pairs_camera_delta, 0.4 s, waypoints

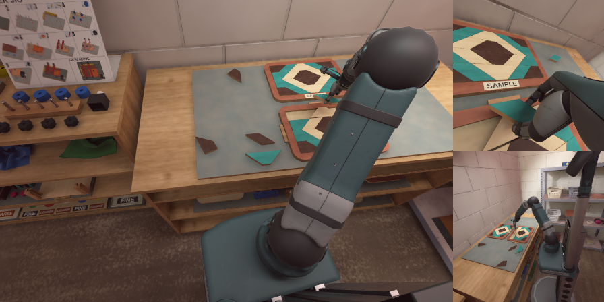R 419 -215 854, -17 50 85, 66 -58 48, 21, tips 15 23 124, 15 72 125, 6 45 63. Base. Head -13 57. Camera 712, 0 -54 -84

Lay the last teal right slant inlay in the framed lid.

position x=+83 y=+9 z=+28 rotation rx=-3.9 ry=+1.6 rz=-1.5 grip=-16 thumb thumb_x=+1 thumb_y=+10 thumb_z=-2 index index_x=+1 index_y=-8 index_z=-1 middle middle_x=+0 middle_y=+0 middle_z=+0 | base forward=+0 left=+0 turn_left=+0.0
